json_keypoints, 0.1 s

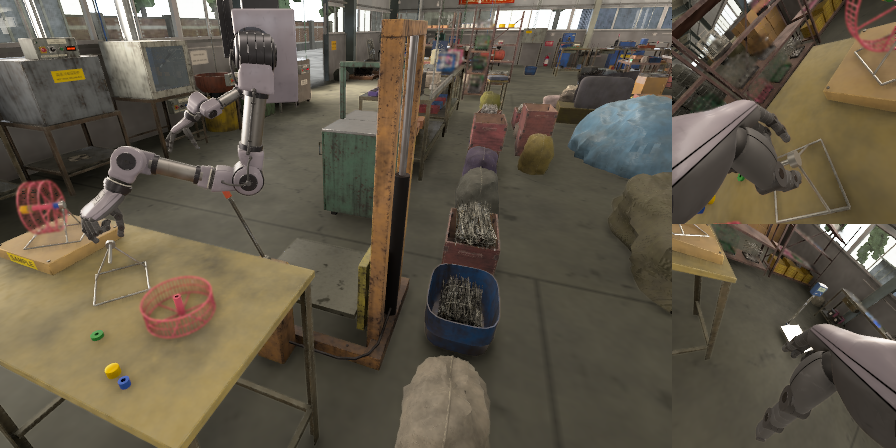R 377 -440 146, 0 0 -100, 100 0 0, 96, tips 15 -12 123, 26 105 124, 5 106 125, -16 106 122, -40 102 103. L 495 323 132, -1 0 -100, -90 -43 1, 27, tips 15 -17 125, 23 -75 125, 5 -43 74, -11 -40 66, -27 -38 59. Base. Camera 93 1278 625, -22 -85 -49, -97 25 -1
{"right": {"points": [377.5, -440.2, 266.1, 319.5, -440.2, 146.2, 435.5, -440.1, 146.1], "thumb": [15.0, -12.0, 123.1], "index": [25.9, 105.4, 124.4], "middle": [5.0, 106.3, 125.3], "ring": [-16.1, 106.2, 121.7], "little": [-39.7, 102.0, 103.2]}, "left": {"points": [495.5, 322.7, 252.1, 473.3, 312.8, 132.3, 515.9, 333.2, 132.0], "thumb": [15.0, -17.0, 124.7], "index": [23.0, -75.1, 125.2], "middle": [5.0, -43.3, 74.2], "ring": [-11.3, -40.2, 65.6], "little": [-27.1, -38.0, 59.3]}, "base": [0.0, 0.0, 0.000]}

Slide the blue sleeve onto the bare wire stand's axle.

{"right": {"points": [377.7, -440.1, 266.2, 319.7, -440.1, 146.2, 435.7, -440.1, 146.2]}, "left": {"points": [495.7, 322.7, 277.8, 473.4, 312.8, 158.0, 516.0, 333.2, 157.6], "thumb": [15.1, -17.0, 124.8], "index": [23.1, -75.1, 125.1], "middle": [5.0, -43.9, 74.0], "ring": [-11.5, -40.4, 65.5], "little": [-27.3, -38.1, 58.7]}, "base": [0.1, 0.1, 0.000]}
